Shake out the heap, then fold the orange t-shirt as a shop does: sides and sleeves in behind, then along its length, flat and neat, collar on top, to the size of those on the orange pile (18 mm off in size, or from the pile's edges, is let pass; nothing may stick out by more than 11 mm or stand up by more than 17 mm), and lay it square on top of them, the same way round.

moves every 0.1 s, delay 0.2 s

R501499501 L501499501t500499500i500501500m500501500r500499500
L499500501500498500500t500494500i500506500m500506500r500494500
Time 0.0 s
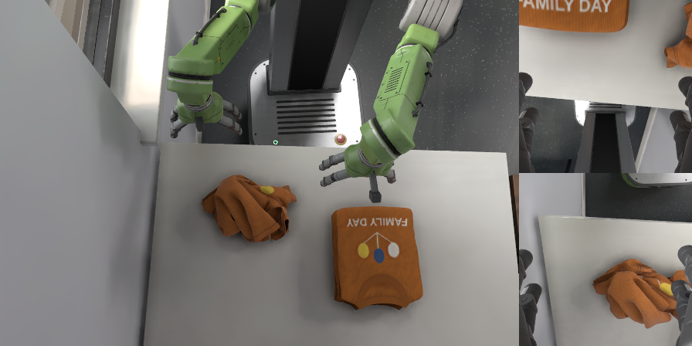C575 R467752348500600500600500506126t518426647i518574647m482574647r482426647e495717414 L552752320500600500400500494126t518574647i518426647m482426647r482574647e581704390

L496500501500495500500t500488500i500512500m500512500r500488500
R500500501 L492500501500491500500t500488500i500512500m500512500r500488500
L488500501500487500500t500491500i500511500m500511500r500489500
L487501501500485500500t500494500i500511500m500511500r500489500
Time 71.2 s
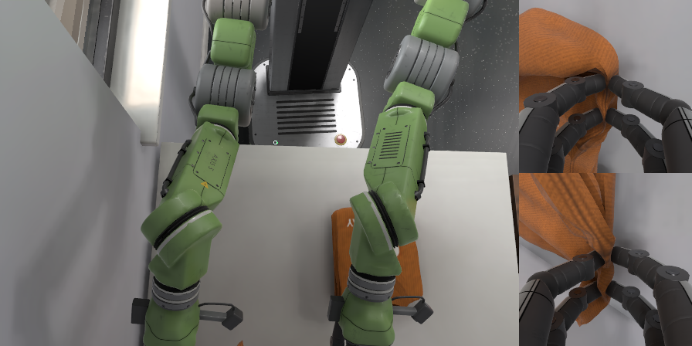C575 R466680225485562423506423437000t517495647i518511648m482506648r482491648e484684338 L531680224490549414505414450000t518509646i518493646m482492647r482507647e564677346

R501543516503500499500 L501544515503500500500
R501540517504500499500 L501541516504500500500
R501538520505500499500 L502539520505500499500
R501536523505500499500 L502536524506500499500
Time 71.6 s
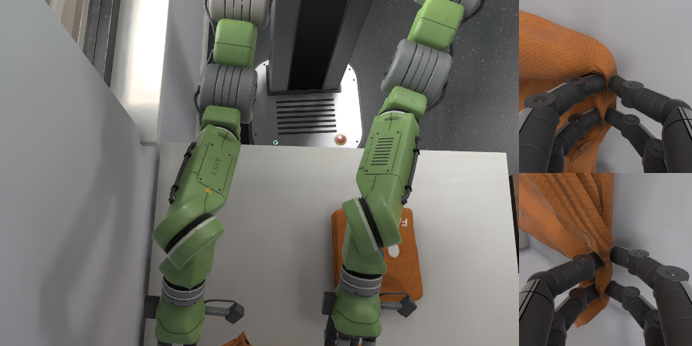C575 R466700229486565425505425434000t517495647i518511648m482506648r482491648e485696344 L531700228490551415505415448000t518509646i518493646m482492647r482507647e566689351

R501534528505500499500 L502534529507500499500
R502532532505500499500 L502532532507500499500
R502531536505500499500 L502531535507500499500
R502531537506500499500 L502530537507500499500
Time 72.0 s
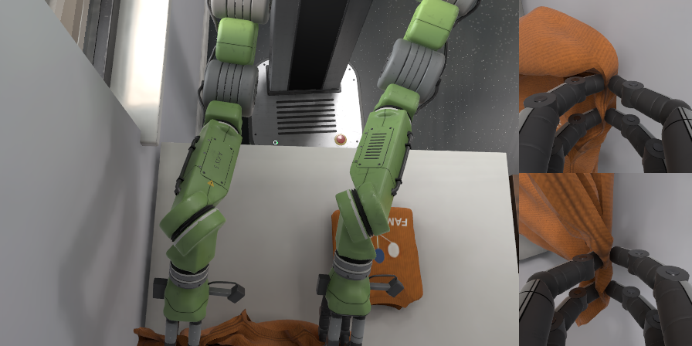C575 R466715238487570430504430429000t517494647i518511648m482506648r482491648e485706353 L531715237490559420504420441000t518509646i518493646m482492647r482507647e567699359

R502530537506500499500 L502530538507500499500
R502529538505500499500 L503530538507500499500
R502530538505500499500 L502530538507500499500
R502530538506500499500 L502530538507500499500
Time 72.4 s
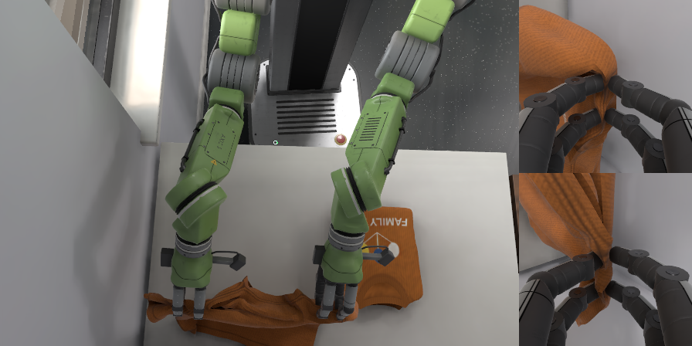C575 R466727251488575435503435424000t517494647i518511648m482506648r482491648e486713361 L531727251491565425503425434000t518509646i518493646m482492647r482507647e569706366

R501530537506500499500 L502530536507500499500
R501531536506500499500 L502531535508500499500
R502531534507500499500 L502531534509500499500
R502531533508500499500 L502531534509500499500
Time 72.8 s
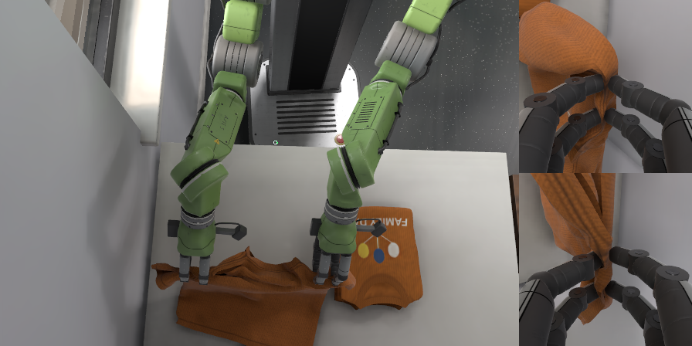C575 R466741269489580441503441419000t517494647i518511648m482506648r482491648e487723377 L532741268492573433502432426000t518509646i518493646m482492647r482507647e572715378

R502531533508500499500 L501531533509500499500
R501531534508500499500 L501532533510500499500
R501530534508501498500 L502531533510500499500
R501530534508501498500 L502530534510500498500
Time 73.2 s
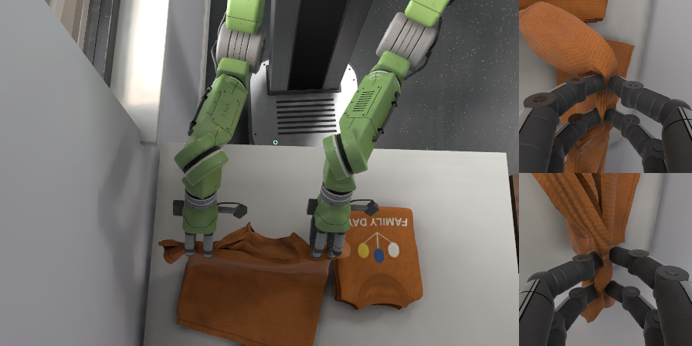C575 R467753281491585449502449414000t517494647i518511648m482506648r482491648e488726384 L532753280493581441501441419000t518509646i518493646m482491647r482507647e573719383

R502530534508500499500 L502530535510500498500
R502530535508500499500 L502530535510500499500
R502530536508500498500 L502530535510500499500
R501528536508500498500 L501528535510500499500
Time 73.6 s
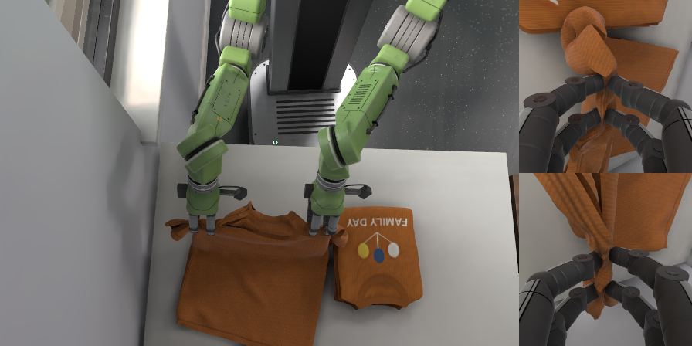C575 R467768297492591460501460408000t517494647i518511648m482506648r482491648e490730396 L532768296495589454500454411000t518509646i518493647m482491647r482507647e576723391

R501527536509500498500 L501527536510500499500
R501526537510500499500 L502526537511500499500
R502526538510500498500 L502525538513500498500
R502525539511500498500 L502525539514500498500
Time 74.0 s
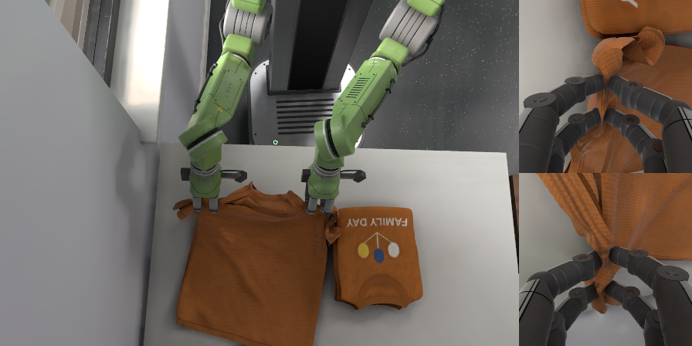C575 R467778310495595470500469405000t517494648i518511648m482506648r482491648e491731402 L532779309496594466499466406000t518509646i518493647m482491647r482507647e578724395

R502522539512500498500 L502523539513500498500
R502519539512500498500 L502520538513500498500
R501514533509500498500 L501515533511500499500
R501510524507500499500 L501510525508500499500i500534478
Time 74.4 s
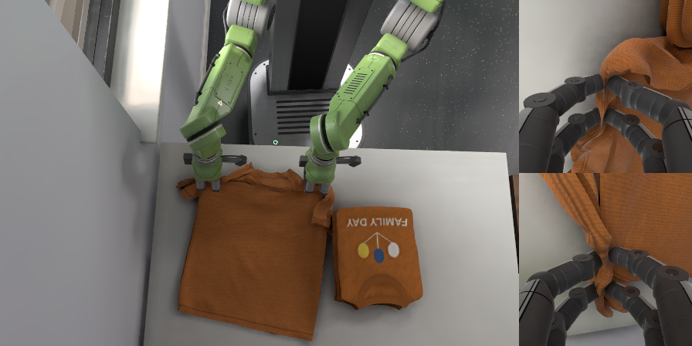C575 R467789326497599485499484401000t517494648i518510648m482506648r482491648e493732409 L532789325498599483499483401000t518509646i518492647m482491647r482506647e579726398

R501505513 L501505514
R501501505502500500500 L501501505
hold
hold
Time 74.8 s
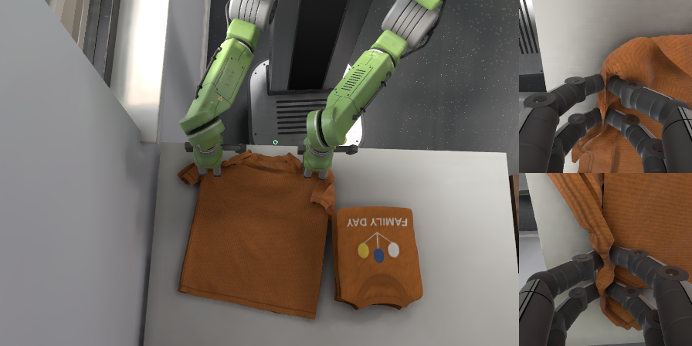C575 R467794337499600495499495400000t517494648i518510648m482506648r482491648e495732413 L533794336500600494499494400000t518509646i518492647m482491647r482506647e580727401

hold
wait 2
L500499500
hold
hold
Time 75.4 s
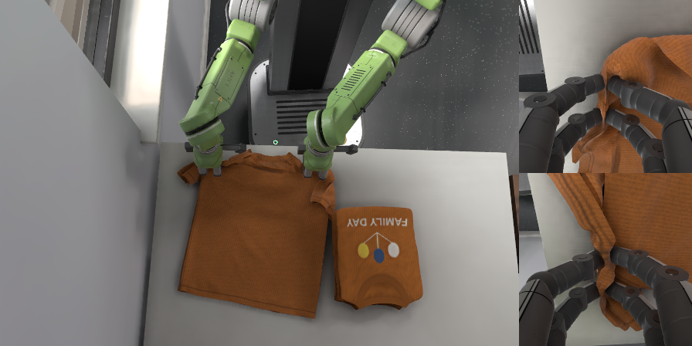C575 R467794337499600495499495400000t517494648i518510648m482506648r482491648e494732412 L533794336500600495499495400000t518509646i518492647m482491647r482506647e580726400

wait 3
R500500501t502522487i500467480m500469480r500532480
Rt501504494i500486491m500489491r500512491
Rt501483499i500511498m500515498r500488498
Rt501478499i500520499m500524499r500479499
Rt501476500i500525500m500527500r500475500
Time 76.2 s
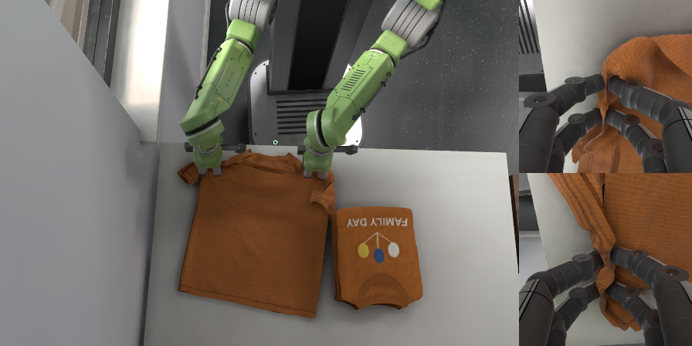C575 R467794337499600495499495400001t517493647i518510648m482507647r482491647e494732412 L532794336500600495499495400000t518509646i518492647m482491647r482506647e579726400

Rt501486500i500516501m500517501r500483501
Rt500496500i500506500m500506500r500494500
hold
hold
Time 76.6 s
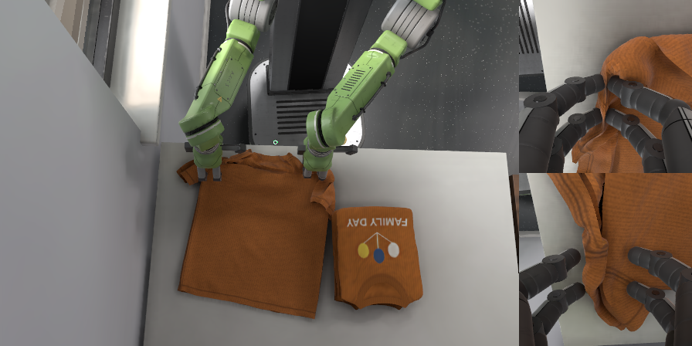C575 R467794337499600495499495400046t518469646i518530646m482531646r482469646e494732412 L532794336500600495499495400000t518509646i518492647m482491647r482506647e579726400

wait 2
R501493501
R501487501
R502481501
R502478502
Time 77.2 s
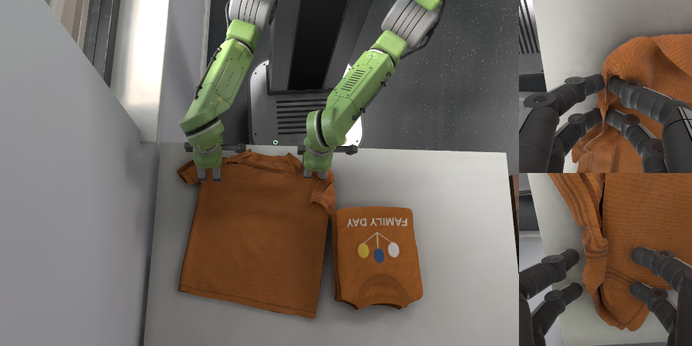C575 R467793337499600495499495400046t518469646i518531646m482531646r482469646e494732412 L532794336500600495499495400000t518509646i518492647m482491647r482506647e579726400

R503476504499500500500
R505476506
R507477508498501499500
R509479510498501499500
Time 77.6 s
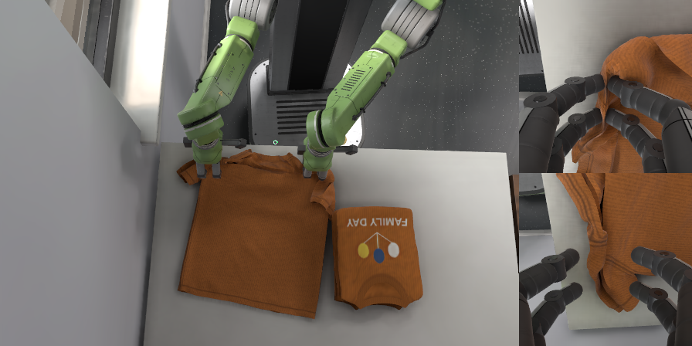C575 R467785337499600494499494400046t518469646i518531646m482531646r482469646e495731413 L532794336500600495499495400000t518509646i518492647m482491647r482506647e579726400

R509484510498500499500
R508488508
R505494505
hold
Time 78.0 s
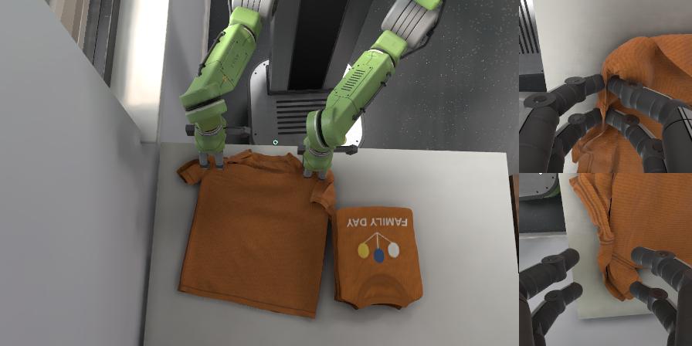C575 R470776341500600491499491400046t518469646i518531646m482531646r482469646e496730417 L532794336500600495499495400000t518509646i518492647m482491647r482506647e579726400

hold
hold
R502502501500498500500t500502500i500498500m500498500r500502500
R505505501501494500500t500505500i500496500m500496500r500504500
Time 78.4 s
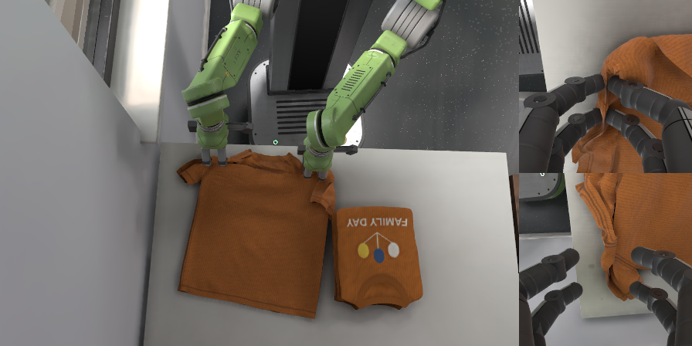C575 R472775342500600491499491400046t518469646i518531646m482531646r482469646e496730418 L532794336500600495499495400000t518509646i518492647m482491647r482506647e579726400

R508509500502489500500i500496500
R509511498503486501500t500501500i500499500m500499500r500501500
R509512498503485501500t500505499i500492499m500492499r500508499
R508513498503485501500t500501500i500498500m500499500r500501500
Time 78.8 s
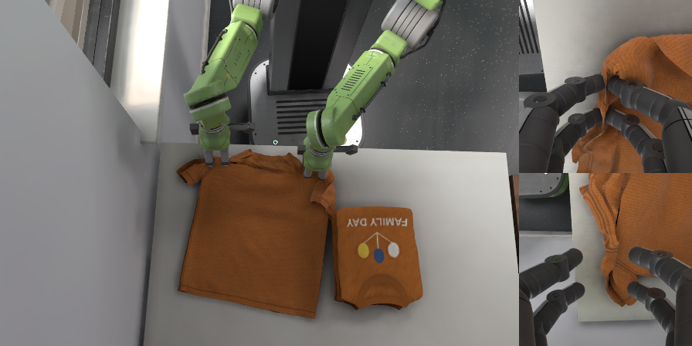C575 R473777342501600493507493400039t518473646i518528646m482528646r482472646e496730418 L532794336500600495499495400000t518509646i518492647m482491647r482506647e579726400

R507514499503485500500t500504499i500495499m500496499r500504499
R506514500503486500500t500498501i500502501m500501501r500498501
R504514500502490500500m500501501r500499501
R503514499
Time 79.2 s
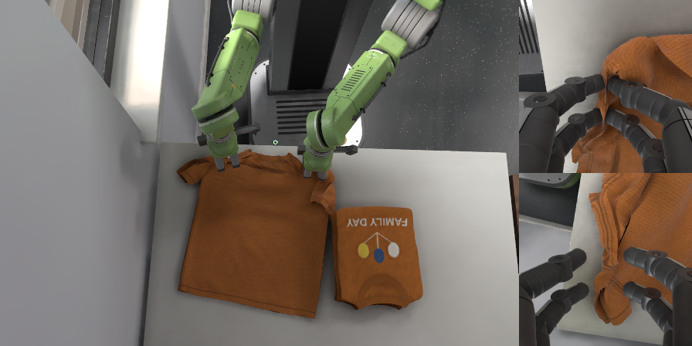C575 R477784341501600499531499405031t518476646i518524646m482525646r482475646e495730416 L532794336500600495499495400000t518509646i518492647m482491647r482506647e579726400

R502515499500498500500i500501500
R502516501500498500500
R502512500499498500500
R501509501
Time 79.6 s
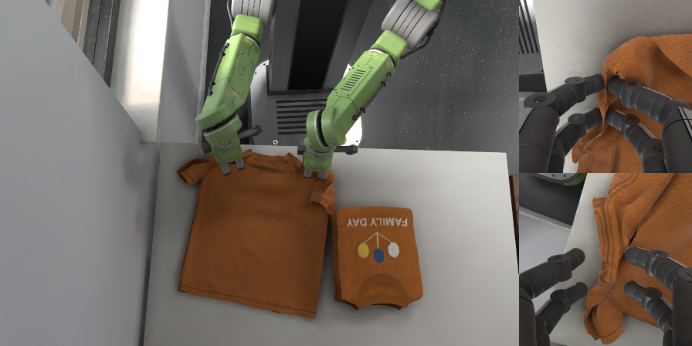C575 R478789340501600500537500407035t518474647i518526647m482526647r482474647e495731415 L532794336500600495499495400000t518509646i518492647m482491647r482506647e579726400

R501504501
hold
hold
hold
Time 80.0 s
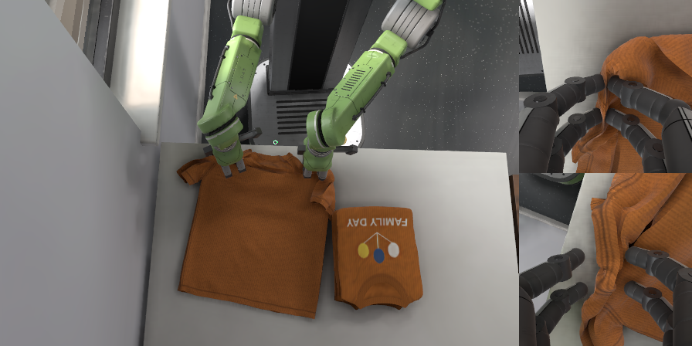C575 R478794340501600500539500408036t518474647i518526647m482526647r482474647e495731415 L532794336500600495499495400000t518509646i518492647m482491647r482506647e579726400

hold
R500498501
R500497501
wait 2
R501499500
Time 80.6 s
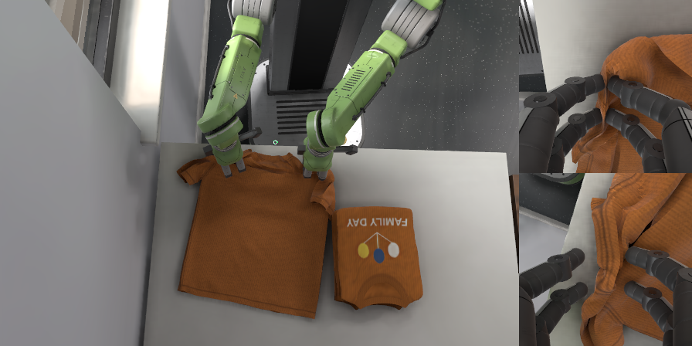C575 R478793340501600500539499408036t518474647i518526647m482526647r482474647e495731415 L532794336500600495499495400000t518509646i518492647m482491647r482506647e579726400

hold
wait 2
Rt500506500i500495500m500495500r500505500
hold
Rt500506500m500495500r500505500
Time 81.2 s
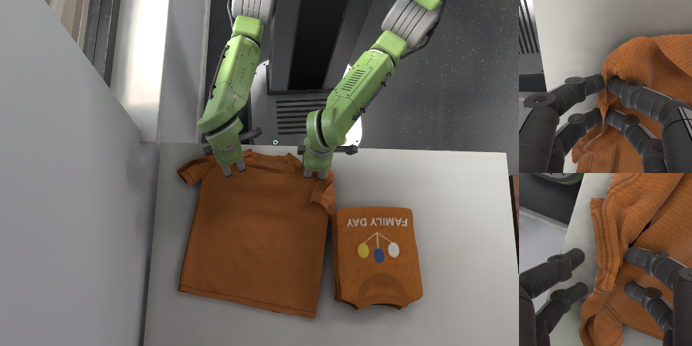C575 R478793340501600500539499408036t518474647i518526647m482526647r482474647e495731415 L532794336500600495499495400000t518509646i518492647m482491647r482506647e579726400

Rt500506500i500495500m500495500r500505500
Rt500506500i500495500m500495500r500505500
Rt500506500i500495500m500495500r500505500
Rt500506500i500495500m500495500r500505500
